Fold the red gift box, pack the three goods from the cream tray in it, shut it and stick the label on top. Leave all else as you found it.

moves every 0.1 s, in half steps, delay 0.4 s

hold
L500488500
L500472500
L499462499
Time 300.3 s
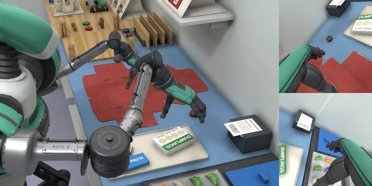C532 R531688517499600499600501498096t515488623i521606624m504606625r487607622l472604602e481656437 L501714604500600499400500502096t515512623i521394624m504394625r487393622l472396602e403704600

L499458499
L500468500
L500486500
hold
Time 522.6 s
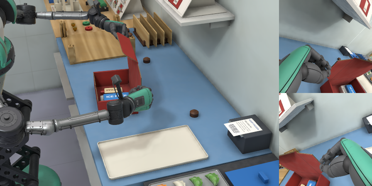C532 R497698574485531594598495517000t515538625i521550626m504551625r488551622l472590609e402680494 L478698683518531407402503483000t515459624i521449626m504451625r487449622l472447609e361684725

R507500516t502520491i499489495m500495497 L513500490
Rt502511496i500493497m500498499
Rt501501499i500498499m500501500
R499498499 L497498500
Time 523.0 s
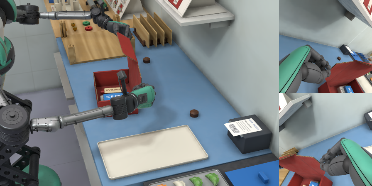C532 R499698578483531594598502518000t515540625i521551626m504550625r488551622l472590609e406680496 L481698680516531406402498483000t515459624i521449626m504451625r487449622l472447609e365684724

hold
Rt500502499m500499500
hold
R499500499
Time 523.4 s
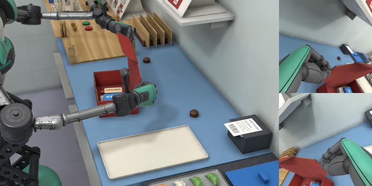C532 R500698580482531593598504518000t515543623i522551626m504549625r488551622l472590609e408679498 L483698679515531406402496483000t515459624i521449626m504451625r487449622l472447609e367684723

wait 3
R499500501 L500500497
R497500506 L500500494
R497500508 L502500490
R497498511 L500498489
R497498511 L500498489
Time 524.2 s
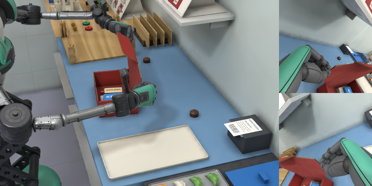C532 R500698580482531593598504518000t514541623i521551625m504549625r488551622l472590609e407679497 L483698679515531406402496483000t515459624i521449626m504451625r487449622l472447609e367684723

R496498510 L500498489
R496500510 L499498487
R500500497t501504499i499494498m500499499r500496500 L499500501
Rt502506499i499493498m500498499
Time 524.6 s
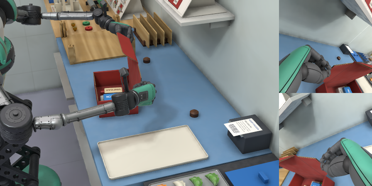C532 R500698582482531593598504518000t514541623i521551625m504549625r488551622l472590609e408679498 L483698677515531406402496483000t515459624i521449626m504451625r487449622l472447609e367684723

hold
Rt502507498i500496499m500499500r500503500 L500498500
Rt502509497i499492497m500498499r499500500
Rt502510497i499495498m500499499r500504500
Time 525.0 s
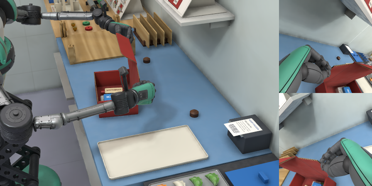C532 R499698582482531593598504518000t514541623i521550625m504549625r488550622l472590609e408680498 L483698677515531406402496483000t514459624i521450625m504451625r487449622l472447609e367684723

Rt502509497i499492497m500498499r500498500
Rt502506498i500494498 Le499514493
Le500528486
Le500532483
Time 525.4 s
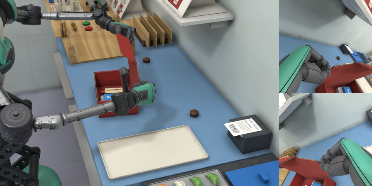C532 R499698582482531593598504518000t514542624i521550625m504549625r488549622l472590609e408680498 L483698677515531406402496483000t514459624i521449625m504451625r487449622l472447609e368684723

Le502530482
Re496512504
Rt502506498i499498499m501500500r500504500e493528510
Rt502508497i499495498m501498499r500502500e491536514
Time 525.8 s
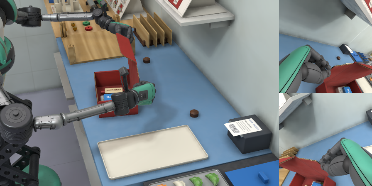C532 R499698582482531593598504518000t514541624i522549625m504549625r488547622l472590609e408680498 L483698677515531406402496483000t514459624i521449625m504451625r487449622l472447609e367687722

R499500501501500501500t502507498i499497499m500500499r500504500e493538518
Ri499495498r499500500e493540521
Rt502506498i499495498m500499500r500498500e493542524
R494500500t502507498i499496498r500501500e488540522 L496500499e496508496
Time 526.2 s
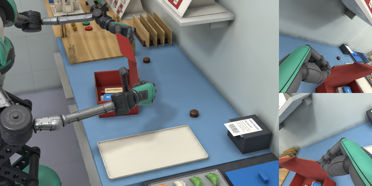C532 R499698582482531593598504518000t514541624i522549625m504549625r488547622l472590609e407682499 L483698677515531406402496483000t514459624i521449625m504451625r487449622l472447609e368691719

R483498500t502508497e483526508 L483498494e484510498
R473496501500506500500t502509497i499495498m500498499e473508487 L473500490500496500500
R466496502500514500500t502505499i499493498r500497500 L468500487500486500500
R460496505499522501500 L466498480501476501500
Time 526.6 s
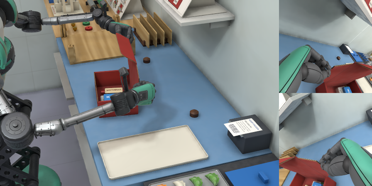C532 R499698582482531593598504518000t514542624i521550625m504550625r487549622l472590609e405691503 L483698677515531406402496483000t514459624i521449625m504451625r487449622l472447609e368691719

R459498512497530500500 L465500473501470501500
R457496519499532499500t503505498i500492497 L465500467500470500500
R461496523501524499500t503507498 L472498466500476500500i500503499r500504500l500504500
R471496525503518500500t503508497i500492497m501497499 L479500467500482500500e480500503
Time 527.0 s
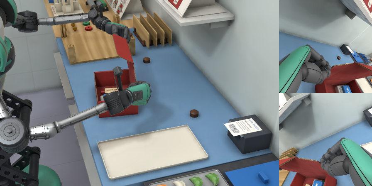C532 R495698582487531594599505512000t513543623i521551626m504550625r488550622l472590609e399694501 L479698676520531407403496478000t514459624i521450625m504451625r487449622l472447609e361691721

R478498521503518500500t502506498i499494498 L485500470499482499500e479554478
R480498520500520500500t502505498m500498499e473554521 L488500476500480500500e478578463
R481498518500520500500 L489498477500478500500e482580453
R483498520500522500500m500498499 L492498477500478500500e488578447
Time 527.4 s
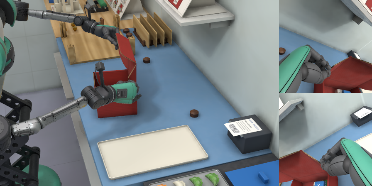C532 R487698584507533594599504491000t514542624i521549625m504549625r488547621l472590609e392684490 L473698671539533414410496457000t514459624i521450625m504451625r487450622l472448610e352679728

R483498520500522500500 L493498476501478499500
R484500521500522500500 L493498476501478499500
R488500522499520499500 L496498476500478500500t501497499
R488500525499520499500 L498498475500480500500
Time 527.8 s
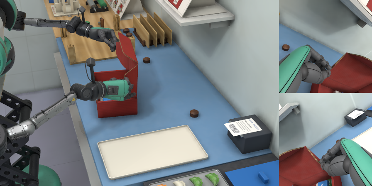C532 R484697588520533592597504477000t513542624i521549625m504549625r488547621l472590609e386694494 L470698666551533420417496445000t514459624i521450625m504451625r487453622l472451609e347692722

R488500525500520500500 L499498473500480500500
R488500528500522500500 L500500472500478500500
R491502537499528501500e490548588 L503500466500470500500
R492502544499534501500e494548606 L506500458501464499500
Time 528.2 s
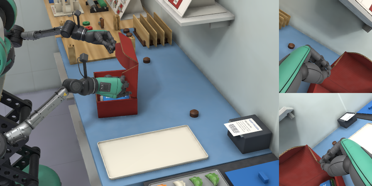C532 R481697592535533588592504461000t513542624i521549625m504549625r488547621l472590609e381708505 L469697662563533430427496432000t514459624i521450625m504451625r487453622l472451609e346707710

R497502545500536500500e496540607 L512500458500464500500e535540399
R501500538500528500500 L515500466501472501500
R501498516499508499500 L507498490500492500500
R499500493500488500500i499498499m500499499r500504500 L498500510500510500500
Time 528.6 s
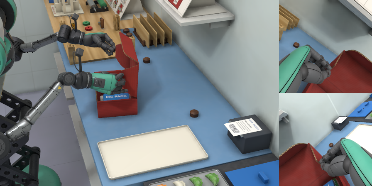C532 R480697597550534580584504446000t513542624i521549625m504549625r488547621l472590609e378718520 L469697656574534442440497420000t514459624i521450625m504451625r487453622l472451609e348718694

R497500480500480500500t502507498i499497499 L491500517500520500500
R499500479500478500500t503509498 L491498520500522500500
R503500477500478500500t503507498i500494498m500497499r500498500 L494500523500522500500
R506498475501476501500t503506498m500497499 L497500525500524500500
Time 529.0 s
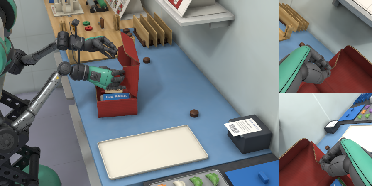C532 R480697602564534569572503431000t513542624i521548625m504549625r488547621l472590609e378724536 L472697651584534457455497411000t514459624i521450625m504451625r487453622l472451609e353723680

R507500473501476501500 L498500527499524499500
R507500473501476499500 L498500527497524500500
R510500473501476499500 L498500530499524501500
R513498470500476500500 L502500534500524500500
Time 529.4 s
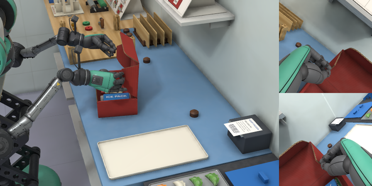C532 R479697598553534578582503443000t513543624i521549625m504550625r488550621l472590609e378720524 L470697655576534445442497419000t514459624i521450626m504451625r487453622l472451609e349719691

R516498471500476500500t502504499i499499499m500500499r500504500 L505500534500524500500i500501499r500496500l500496500e496424576
R516498468500478500500t502503499i500501500m500501499 L504498535500522500500t500498499m500499500r500495500l499495500
R513494459494480497500t502495501i500508502m500507501r499511502l500501500 L497496542507520499500t500506500i500492501m500492501r500490501l499490501
R506492458487484493500t502481501i501522502m499518501r499521503l501494501 L492494544516516499500t500520501i501479502m500482501r500482501l498482502
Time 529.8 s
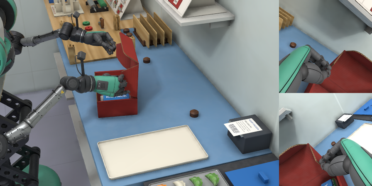C532 R481697593537533587591504459000t513542624i522548625m504549625r488547621l472590609e380711509 L469697660565533431428496430000t514459624i521450625m504451625r487453622l472451609e346710706

R503492472483484491500t502477501i500527501m500528501r498528501l500493501 L495490527518516499500t500527501i500471501m500472501r500471501l500474500
R504492487483484491500t500477500i499525499m501521500r500523500l500495500 L500492511520516497500t500522501i500478500m500478500r500478499l501478499
R507492493482484493500i499513498m501513499r500512499l500500499 L501494507520516497500i499488498m500486499
R506492497480482491500i499507499m501506499r501505499l500502498 L503494506520518497500i499497499r500495499l501494499
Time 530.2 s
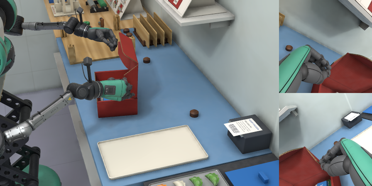C532 R483697585523534591597502475000t513541624i522549625m504551625r488552621l472590609e384695494 L469697668553534422418498443000t514460623i522448625m504449625r487448622l472446610e345692722

R504492499478480488500r501501499 L504492504523520497500t501501500
R504492501476480487500m500502500l499502498 L506492503527520496500m500499500
R507492502476480487500i500501500 L506492500527520496500
R507494504478478488500 L506492497527522496500
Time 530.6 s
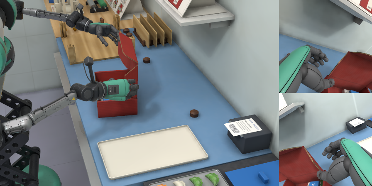C532 R484695581515544588599494487046t515516625i521577626m504577626r487580623l473580611e388680487 L468696672544545422412507454049t514486625i522421626m504422626r487422622l472420610e346677729

R506494506478478488500 L507492496527522496500
R506492509478478488500 L509494494525522498500
R506494509478480488500 L510494493524520496500
R508496509479480487500 L510496493524520496500
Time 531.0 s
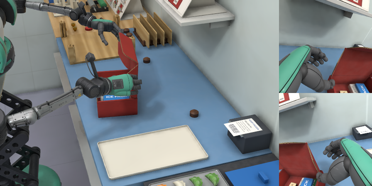C532 R485694581507558581599484503052t514513624i521580625m504580625r488581622l472583609e393674487 L469695673534558426406517470052t515487625i521420626m504420625r487419622l472417609e350671731

R507496510480482488500 L510496493523518497500
R508496511483486491500 L510496493520516497500
R510496510485486493500 L511496495517514497500
R510498510483486491500 L513496493517514497500
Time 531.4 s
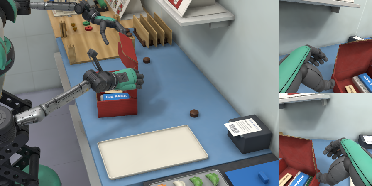C532 R486694582500570571595477523052t514513624i521580625m504580625r488581622l472583609e398676490 L471694672524570433403523489052t515487625i521420626m504420625r487419622l472417609e356674730

R514498514485486490500 L519498490518514496500
R520496517486486491500 L524500490517514497500
R522498514489490494500 L526498492513510499500
R522500514492494497500 L526498495509506497500
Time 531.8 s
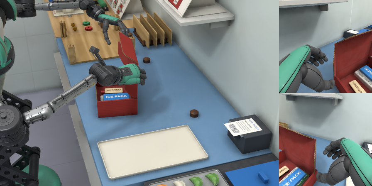C532 R488693584497579561589475538052t514513624i521580625m504580625r488581622l472583609e403678494 L473694671518580442403525505052t515487625i521420626m504420625r487419622l472417609e362676728

R522500512 L524500496
R521498510499498499500 L523498497503502500500
R517498509 L518498496
R513500507 L514498497
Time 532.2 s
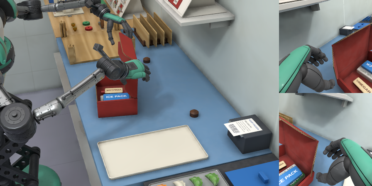C532 R492693587496585552583474549052t514513624i521580625m504580625r488581622l472583609e409680499 L478694669514586450405526518052t515487625i521420626m504420625r487419622l472417609e370678725

L507500499
hold
hold
hold
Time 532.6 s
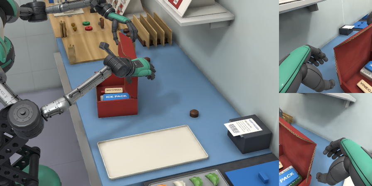C532 R497693589496587550582475551052t514513624i521580625m504580625r488581622l472583609e414681504 L483694669513587452406526520052t515487625i521420626m504420625r487419622l472417609e375679722

hold
hold
hold
R501498501
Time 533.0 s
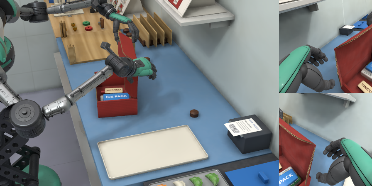C532 R497693590496587550582474551052t514513624i521580625m504580625r488581622l472583609e414681505 L483694669513587452406526520052t515487625i521420626m504420625r487419622l472417609e376680721

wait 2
R497500500 L501500499
R493500501499504499500 L511500492500504500500
R490500507499508499500 L520500483500508500500
R491500523500506500500 L519500465
R492500541e511500511 L512500449
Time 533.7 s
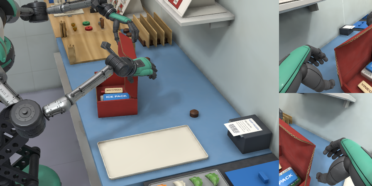C532 R498693590496587550582474551052t514513624i521580625m504580625r488581622l472583609e415681505 L483694669513587452406526520052t515487625i521420626m504420625r487419622l472417609e376680721

R492496544 L505498451
R491494537 L501494460
R491492528t501500500 L496492470
R488494520t502501500 L489492477
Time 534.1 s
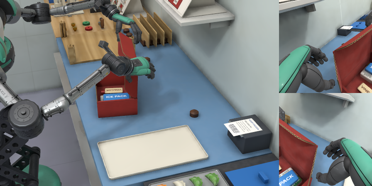C532 R496693592498587550584474548052t514513624i521580625m504580625r488581622l472583609e414681504 L487694664511587452406525524052t515487625i521420626m504420625r487419622l472417609e381681719

R476496510t503501500 L476494484t502499499
R465498501 L465498490t503498499e476494518
R456502495t503501500 L458502491e469494522
R453508495501500499500t504501500 L455508491499502499500t504498500
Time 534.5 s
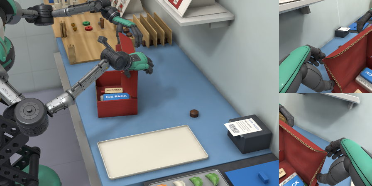C532 R495693600498587550584474548053t513512624i521580625m504580625r488581622l472583609e417681507 L487693656512587452406525524053t513488625i521420626m504420625r487419622l472417609e384681716

R456516498500492492500 L458514491500508492500
R460518499500484483500t504501500 L461520491504516485500
R463524499502480479500 L465526490505520479500t504498501
R467526501503480477500 L470526490503520477500
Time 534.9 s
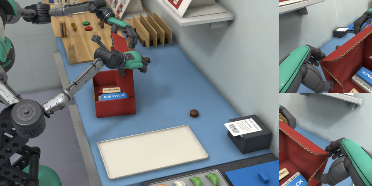C532 R488693601498587550584474548052t513513624i521580625m504580625r488581622l472583609e414681504 L481693653512587452406526524052t513487624i521420626m504420625r487419622l472417609e379681720

R482518501502486484500 L483516494502514484500
L493508498t501500500
Rt500501500
hold
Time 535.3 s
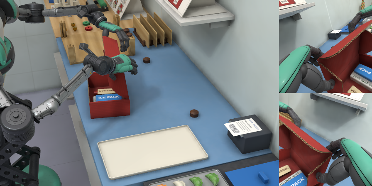C532 R479697600503586550575465555052t516514624i521580625m504580625r488581622l472583609e407681498 L472697651517586453413535533051t515486624i521420626m504420625r487419622l472417609e371682723

Rt499500500
R497500500501502501500 L497500497500498503500t499500500i500502499
R487500498500508508500 L486500497498490510500
R476502495498512516500t499501500 L473502498498486516500
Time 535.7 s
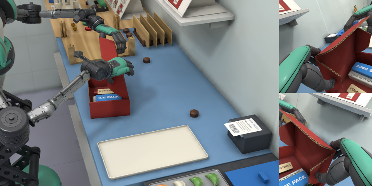C532 R477699600506586551569460560052t517513624i521580625m504580625r488581622l472583609e405682497 L470699651520585452417541539052t517486624i521419626m504420625r487419622l472417609e368682724

R470508495499502504500 L469508497500496503500i501502500
R470516498502488487500 L470516493502510487500
R473522501505482479500 L473524493502518479500
R476526501506482477500t502500501 L476526493502520476500t501500500
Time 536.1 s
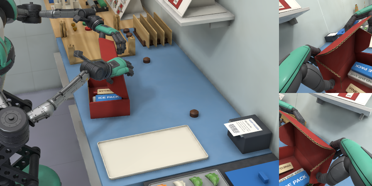C532 R476699600505586551572462558052t515513624i521580625m504580625r488581622l472583609e404681496 L469699650518586452415538536052t515487624i521419625m504420625r487419622l472417609e368682724

R477526500505484479500 L479528493502516479500
R479528498505488482500 L480528494500512480500
R482530498506490483500 L480530494500510480500
R482530498506492483500t501502500 L482532495499510482500
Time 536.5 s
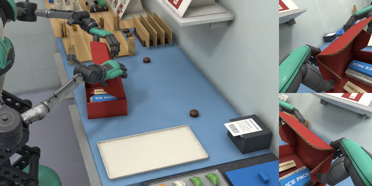C532 R470702600507585552567457561052t514513624i521581625m504580625r488581622l472583609e400680493 L463702649521585452419543540052t515487624i521419625m504420625r487419622l472417609e362680726

R484532498506492483500i500499500 L486534497499510482500t500498500
R487530498504492485500t501502499 L487532498499508484500i499502501
R494518500503496492500 L493520498500504492500
Rt500502499
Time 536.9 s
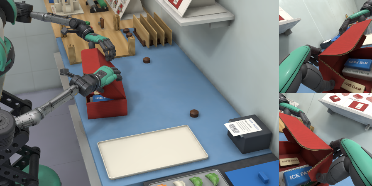C532 R465708600513581557553446565053t515512625i521581625m504580625r488581622l472583609e395680490 L458708648530581450431554547053t515488624i522419625m504420625r487419622l472417609e356682727

R500502500 Lt501498500i500503500
Rt500503500 L500504500500500500500
R500500500 Lt501497500
hold
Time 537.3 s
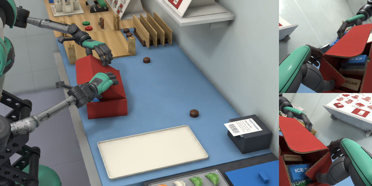C532 R463713599519578560545439565053t515512624i521581625m504580625r488581622l472583609e391684490 L456713648535578448439561550054t515488624i521419626m504420625r487419622l472417609e351687725

R500498500t501500500i500502500m500503500r500503500l500503500 L503502500i500504499
R497490500494504503500t501493500i500509500m500509500r500509500l500507500
R496478499489510508500t501489500i500512499m500510500r500510500l500508499
R493466496486514514500t501489500i500509500
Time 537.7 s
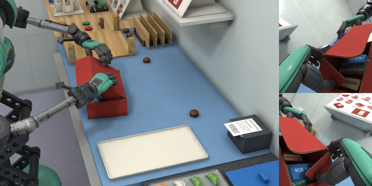C532 R463713599519578560545439565053t515513624i521581625m504580625r488581622l472583609e391684490 L456713648536577448440562550053t515487624i521419626m504420625r487419622l472417609e351687725

R492462494483518517500t501493500i500503500l500503499
R493460493481522518500t500498500 Li500504500
R493458490480524520500t500501500 Lt500497500
R492456489477524519500t500503500i500499500
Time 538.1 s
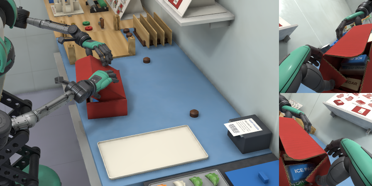C532 R462710599518582555550444567071t515504624i521590625m504589625r488589622l472591609e393678488 L456713648535578448439562550053t515487624i521419625m504420625r487419622l472417609e351687725

R492454489477522519500
R490456490477522519500
R489462491477522519500
R487470504478522521500
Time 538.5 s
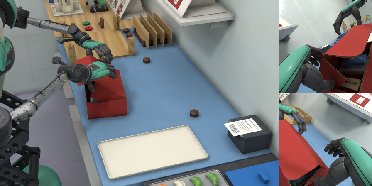C532 R460702596514591539567462564075t515501624i521591625m504591625r488591622l472593608e395675488 L456713648535578448440562550053t515487624i521419625m504420625r487419622l472417609e351687725

R484480524477522522500
R480492545476522521500 Lt499497500
R478502563476522521500 Li500505500
R479516568477522519500
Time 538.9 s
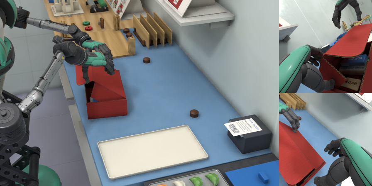C532 R457693594505597522581483556073t516503624i521591625m504591625r488591622l472593608e403676493 L456713648535578448440562550052t515487624i521419625m504420625r487419622l472417609e351687725

R484528561477522519500
R491536548479520518500e540490578
R497540534483516514500e528480548 Li500505500
R501530518490508507500e515484524
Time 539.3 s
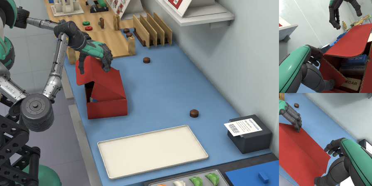C532 R453692604492600505590505543073t516503624i521591625m504591625r488591622l472593608e420680511 L456713648535578448439562550052t515486624i521419625m504420625r487419622l472417609e351687725

R500514506497502503500e506494509 Lt501498500
hold
hold
L503500503
